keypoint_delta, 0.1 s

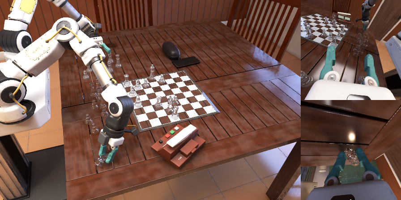R -152 675 510, -31 90 -31, 70 0 -71, 24. L -246 568 1050, 43 24 -87, -89 -5 -46, 72. Camera 1449, 0 64 77, 100 0 0

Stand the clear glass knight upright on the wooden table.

R485483486543515509510515543 L500500500500500500500500500
